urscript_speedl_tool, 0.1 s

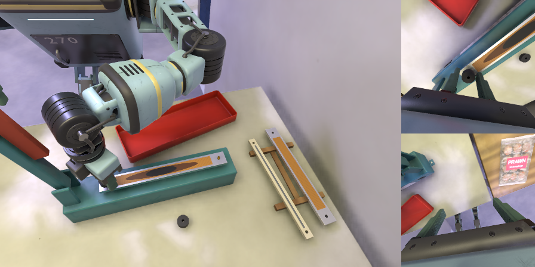R -457 394 374, 0 100 0, -100 0 -8, 110. L -195 533 269, 1 100 0, 80 -1 -60, 38. Base. Camera 636, 3 79 61, 100 -4 0

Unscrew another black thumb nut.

speedl(in_tool([0.000, 0.000, 0.000, 0.00, 0.00, 0.00]), a=5) # right
rq_move(0) # right
speedl(in_tool([0.000, 0.000, 0.000, -0.01, 0.00, -0.03]), a=5) # left
rq_move(167) # left
set_base([0.000, 0.000, 0.00])
